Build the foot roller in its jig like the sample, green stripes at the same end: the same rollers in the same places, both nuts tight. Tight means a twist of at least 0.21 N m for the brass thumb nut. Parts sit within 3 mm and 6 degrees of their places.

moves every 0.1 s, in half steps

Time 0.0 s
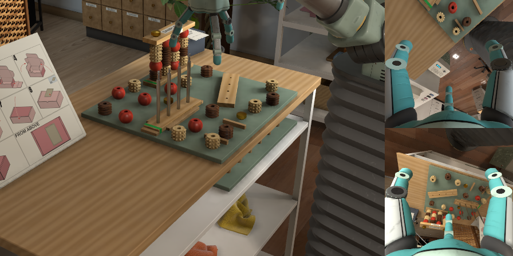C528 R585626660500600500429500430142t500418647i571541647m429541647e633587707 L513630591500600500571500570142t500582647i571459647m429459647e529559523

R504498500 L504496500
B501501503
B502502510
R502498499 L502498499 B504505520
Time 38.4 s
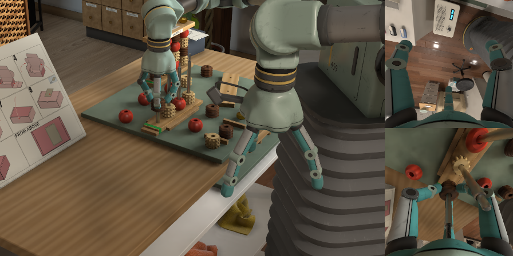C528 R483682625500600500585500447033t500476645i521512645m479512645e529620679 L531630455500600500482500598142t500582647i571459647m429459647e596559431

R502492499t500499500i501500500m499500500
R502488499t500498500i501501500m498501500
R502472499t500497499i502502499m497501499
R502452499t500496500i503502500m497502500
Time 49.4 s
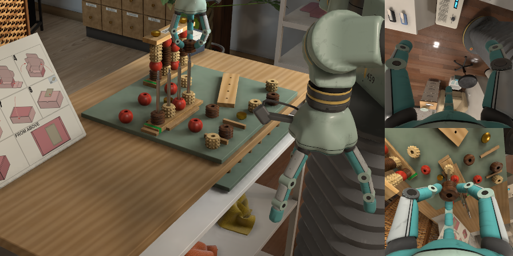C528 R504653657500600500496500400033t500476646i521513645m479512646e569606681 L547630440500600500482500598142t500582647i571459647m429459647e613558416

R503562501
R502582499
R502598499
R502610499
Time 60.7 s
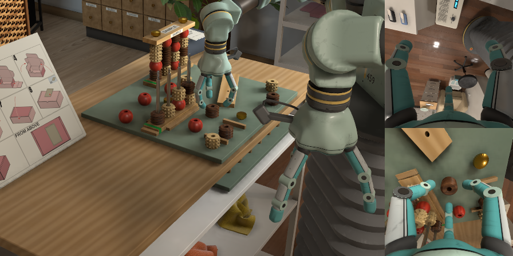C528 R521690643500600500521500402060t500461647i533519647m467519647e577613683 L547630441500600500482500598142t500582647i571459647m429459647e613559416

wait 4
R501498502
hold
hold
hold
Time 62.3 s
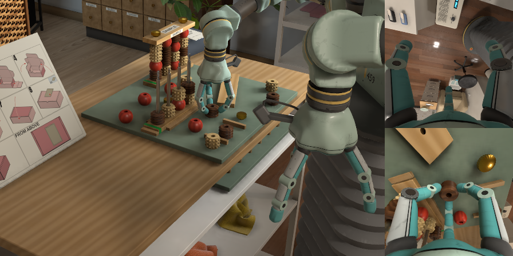C528 R521696643500600500521500402034t500475646i521513646m478513646e575614683 L548630440500600500482500598142t500582647i571459647m429459647e613559416

R502496499t500523489i473483483m528484483
R502490499t500521490i475484485m526485485
R502470499t500520491i476485486m524487487
R499446498t500518492i477486488m523487488
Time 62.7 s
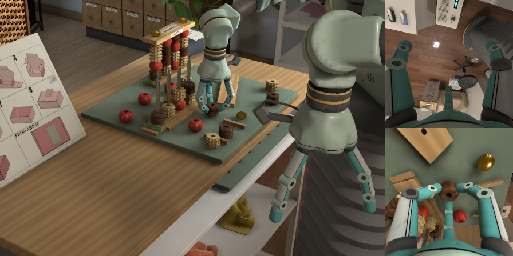C528 R521694644500600500521500402033t500475646i521512646m479512645e575613683 L547630441500600500482500598142t500582647i571459647m429459647e613559416

R492414497i478487488m522488488
R481388494500502500500t500517493m522488489
R465372488500504500500i479487489
R450368485500506500500i480487489m521489489
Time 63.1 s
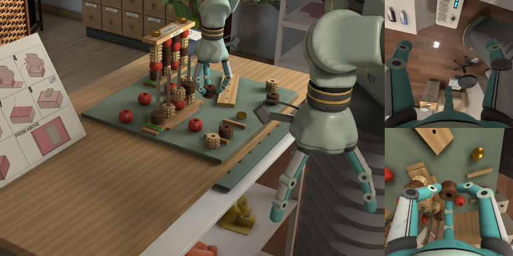C528 R518678643500600500520500402033t500475646i521512646m479512645e576611683 L548630441500600500482500598142t500582647i571459647m429459647e613559416

R435372481500508500500t500516493
R420380479500510500500e427470465
R410390476500510500500e413464456
R402402473500512500500e407460448
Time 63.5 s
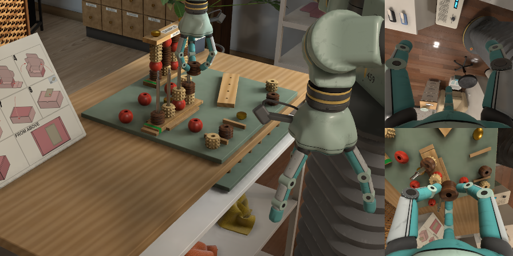C528 R505660640500600500515500401033t500475646i521512646m479512645e566607679 L547630441500600500482500598142t500582647i571459647m429459647e613559416

R402426473500512500500
R410454476500512500500
R436484483i481488490m520489490
R462504490
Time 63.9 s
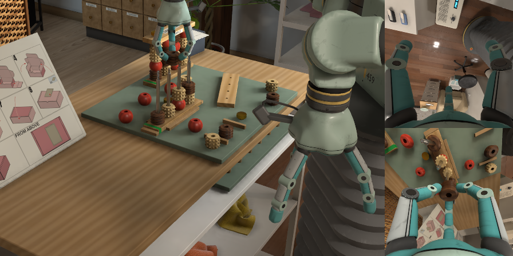C528 R492653636501600500509500400033t500475646i521512646m479512645e554603671 L547630440500600500482500598142t500582647i571459647m429459647e613559416

R485510496
hold
R500502500
hold
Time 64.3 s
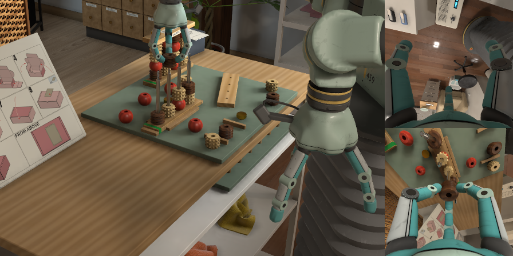C528 R490655636500600500509500400033t500475646i521512646m479512645e552603670 L548630441500600500482500598142t500582647i571459647m429459647e613559416

hold
hold
R502512499501502502500
R504528498
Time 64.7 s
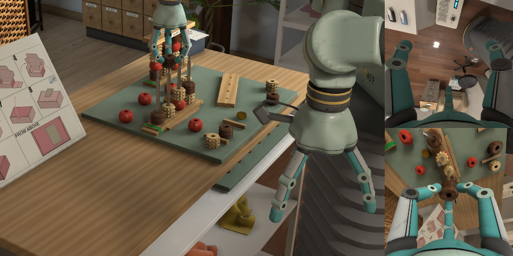C528 R490655636500600500509500400033t500475646i521512646m479512645e552603670 L547630440500600500482500598142t500582647i571459647m429459647e613559416

R504550498
R502566499
R502588499
R502602499
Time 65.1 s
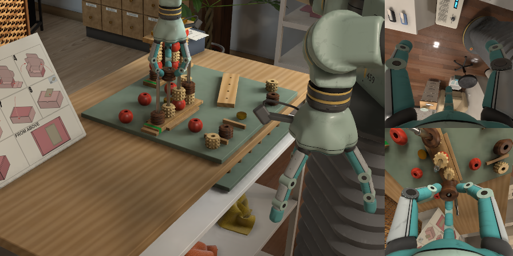C528 R490666635500600501508501400033t500475646i521512646m479512646e552608670 L548630440500600500482500598142t500582647i571459647m429459647e613559416

R503606501
R502598499
R503576501
R502554499
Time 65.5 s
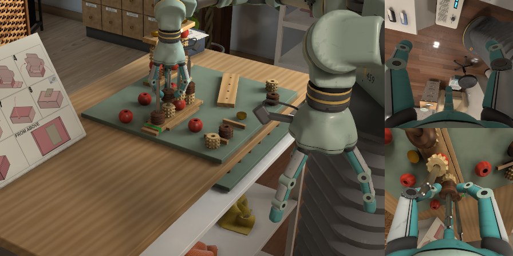C528 R490681636500600500508500400033t500475646i521512646m479512645e552614670 L547630440500600500482500598142t500582647i571459647m429459647e613559416

hold
R504512498
hold
hold
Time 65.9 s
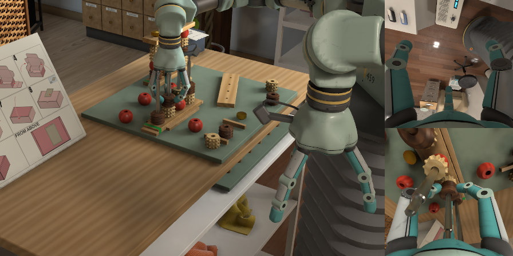C528 R490684635500600500508500400033t500475646i521512646m479512645e552616670 L547630440500600500482500598142t500582647i571459647m429459647e613559416

hold
R503496501499500498500t500508497i490494496m511495496
Rt500501500i499500500m501500500
R503492501t500498500i501501500m499501500
R503488501t500497500i502501500m498501500
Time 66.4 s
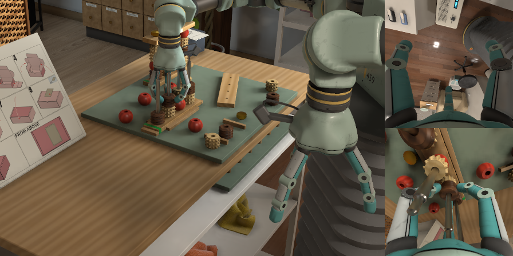C528 R490684636500600500508500400037t500474646i522513646m477513646e552616669 L547630440500600500482500598142t500582647i571459647m429459647e613559416

R503470501t500497500i503501500m497501500
R500450500t500493500i508504500m493504500
R493418499t500491500i509505500m491505500
R483392497500502500500t500492500
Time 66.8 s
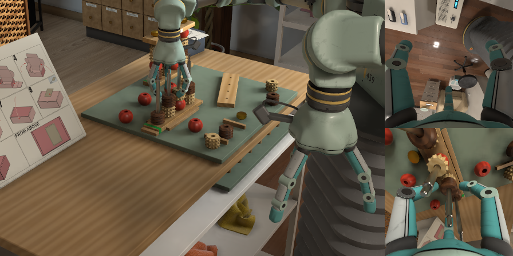C528 R490680636500600500508500400047t500468646i527516646m473516646e552613670 L547630440500600500482500598142t500582647i571459647m429459647e613559416

R464378496500504500500i504502500
R445378492500506500500i502501500
R420394488500508500500
R402418487500510500500
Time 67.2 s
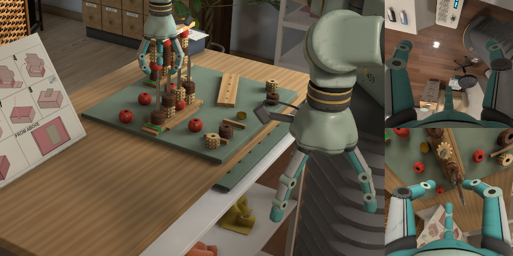C528 R482660635500600500506500400060t500462646i533519646m467519646e546606665 L548630440500600500482500598142t500582647i571459647m429459647e613559416

R393466487500512500500
R394516486500512500500
R414566489501510502500
R436602492501508502500
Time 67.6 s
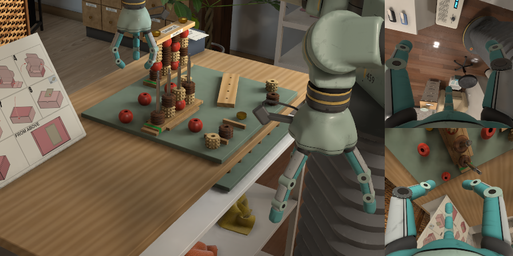C528 R466659632501600499500499400060t500462646i533519646m467519646e534604651 L547630440500600500482500598142t500582647i571459647m429459647e613559416

R462624496
R481632498
R493624499
R500606500
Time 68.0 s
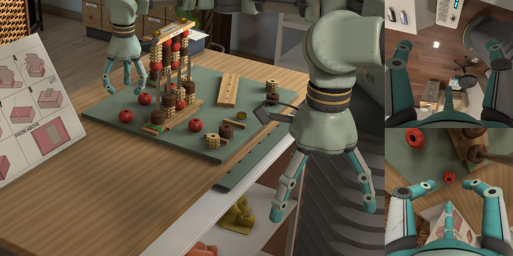C528 R461678632501600500498500400060t500462646i533519646m467519646e530615645 L547630440500600500482500598142t500582647i571459647m429459647e613559416

R502580499
R504554500
R503530501
hold
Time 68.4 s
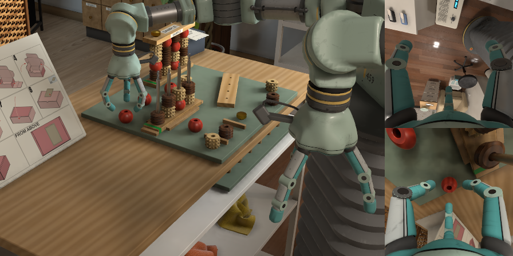C528 R460689632500600500497500400060t500462646i533519646m467519646e530621644 L547630440500600500482500598142t500582647i571459647m429459647e613559416

hold
hold
R504498498
hold
R504502498t500504500i497498500m503498500
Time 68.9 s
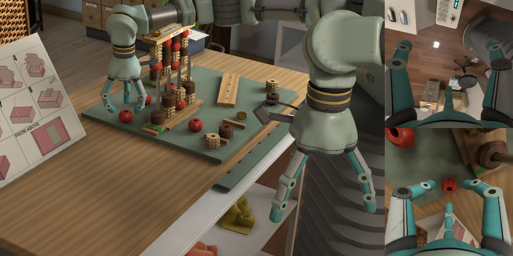C528 R460690632500600500497500400060t500462646i533519646m467519646e530621644 L547630440500600500482500598142t500582647i571459647m429459647e613559416

R504524498t500511500i490494500m510494500
R504548498t500511500i490494500
R504550498t500505500i496498500m504498500
R504536498t500506498i492495497m508496497
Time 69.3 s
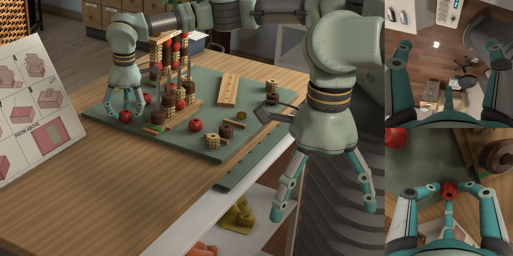C528 R460697632500600500498500400040t500472646i524514646m476514646e529624642 L547630440500600500482500598142t500582647i571459647m429459647e613559416

Rt500503500i497499500m502499500
Rt500505499i493496498m506496498
Rt500513495i483491492m516490493
Rt500521490i474485485m526485485
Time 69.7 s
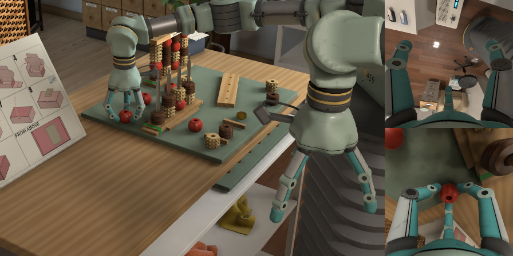C528 R460698631500600500497500400034t500475646i521512645m478512645e529626642 L548630440500600500482500598142t500582647i571459647m429459647e613559416

R503496501t500519491i476486486m524486486
R503488501t500518492i478487488m523487488
R503468501t500517492m522488488
R503442501
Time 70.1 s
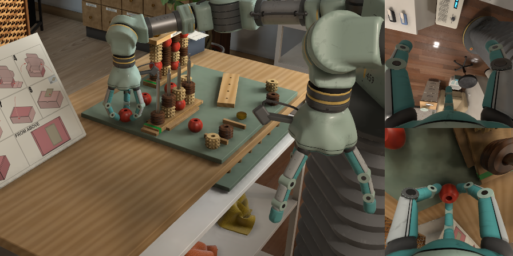C528 R460696632500600500497500400033t500476645i521512645m479512645e530625642 L547630440500600500482500598142t500582647i571459647m429459647e613559416

R504408500m521488489
R506378499t500517493i479488489
R512358496
R518350496500498500500
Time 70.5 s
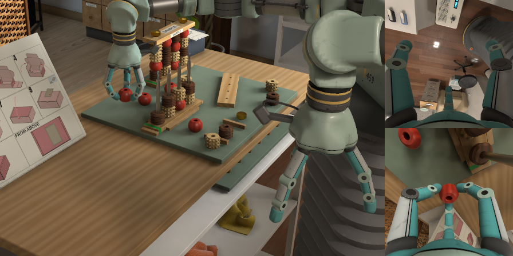C528 R461678631500600500497500400033t500476645i521512645m479512645e530616646 L548630440500600500482500598142t500582647i571459647m429459647e613559416

R533352490500496500500
R553358485500494500500
R576372478500490500500
R594390473502488499500
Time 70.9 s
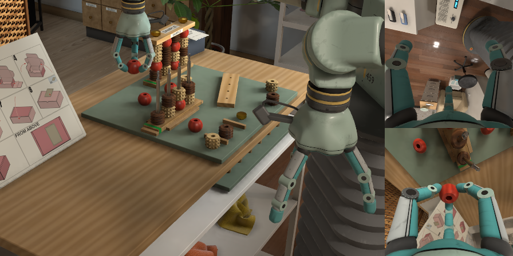C528 R468657629499600500501500400033t500476645i521512645m479512645e535605652 L547630440500600500482500598142t500582647i571459647m429459647e613559416

R601426470500486500500t500516493i480489489m520488489
R597464470499486498500
R573498477
R545516487
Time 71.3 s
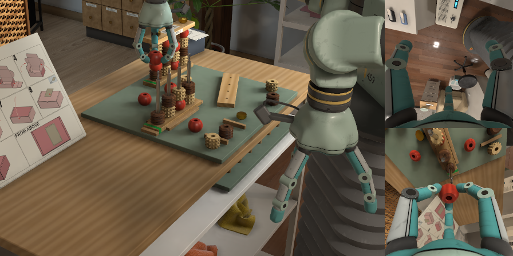C528 R482651625499600500508500400033t500476645i521512645m479512645e542601661 L548630440500600500482500598142t500582647i571459647m429459647e613559416

R521516494
hold
hold
hold
hold
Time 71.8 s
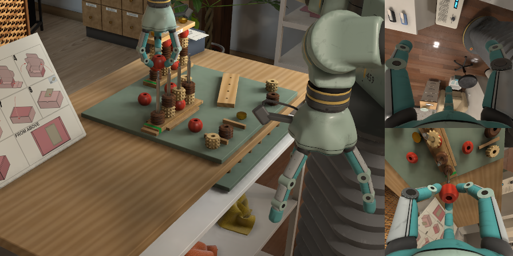C528 R483653624500600500508500400033t500476645i521512645m479512645e543603662 L547630440500600500482500598142t500582647i571459647m429459647e613559416

hold
R501516502
R501532502
R501550502502498499500
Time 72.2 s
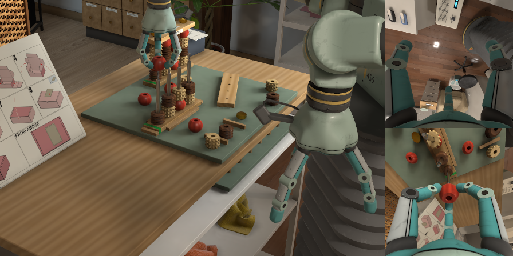C528 R483655625500600500508500400033t500476645i521512645m479512645e543604662 L548630440500600500482500598142t500582647i571459647m429459647e613559416

R503560501
R503576501
R503592501501500502500
R503600501e499546498
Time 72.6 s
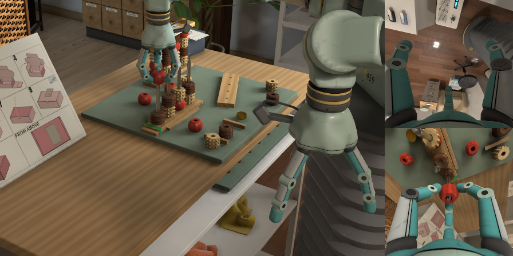C528 R483666625501600500509500400033t500476645i521512645m479512645e543609662 L547630440500600500482500598142t500582647i571459647m429459647e613559416

R503600501e498542496
R503582501e497538495
R504560500e495526494
R502534499e497518495
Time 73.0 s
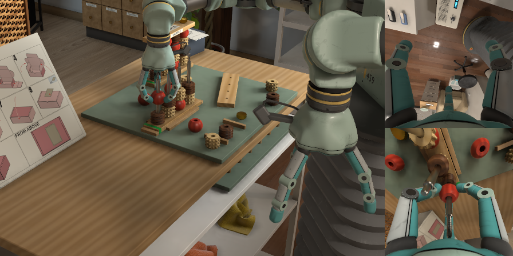C528 R483680625500600501509501400033t500476645i521512645m479512645e543615662 L547630440500600500482500598142t500582647i571459647m429459647e613559416

hold
hold
hold
hold
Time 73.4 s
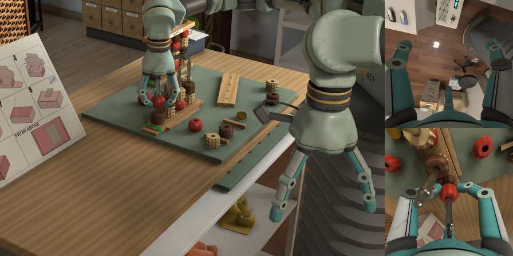C528 R483683625500600500509500400033t500476645i521512645m479512645e543616662 L547630440500600500482500598142t500582647i571459647m429459647e613558415

hold
R504494500t500512495i484491493m515490493
R504492498499500498500t500504498i494497498m505497498
R504490500t500499500i501500500m500501500
R502486499t500498500i502501500m499501500
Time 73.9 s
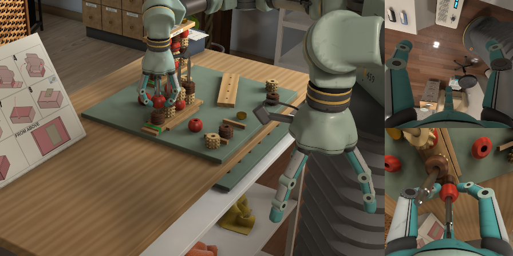C528 R483682625500600500509500400036t500474646i523513646m477513646e543616662 L547630440500600500482500598142t500582647i571459647m429459647e613558415

R503468501t500497500i502501500m498501500
R503442501t500496500i503502500m497502500
R505406502t500490500i509505500m491505500
R509380504t500491501m491505501
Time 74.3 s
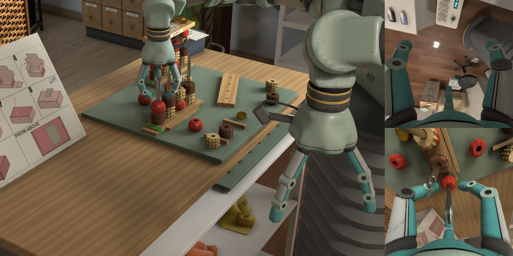C528 R483673625500600500509500400050t500466646i528516646m472516646e543612662 L547630440500600500482500598142t500582647i571459647m429459647e613558415

R523364515i507504501
R541364529500502500500
R568382547t500499500
R589406563500504500500t500499500
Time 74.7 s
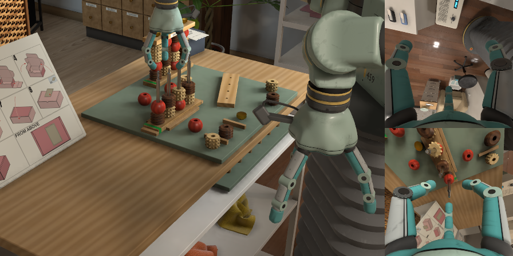C528 R490653629500600500508500400060t500462647i533519647m467519647e548603666 L547630440500600500482500598142t500582647i571459647m429459647e613558415

R607438576500504500500
R616466585
R622492587499504498500
R624510588499504498500
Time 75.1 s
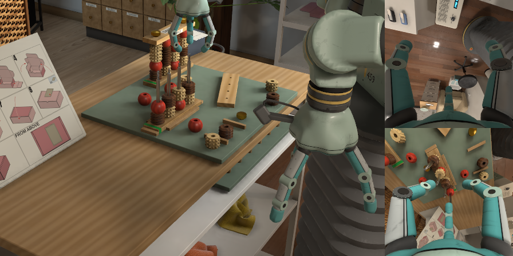C528 R507648643500600500506500400060t500462647i533519647m467519647e564602677 L548630441500600500482500598142t500582647i571459647m429459647e613558415

R623524586499504498500
R622532587500504500500
R621542585500504500500
R618548584500504500500e640538529
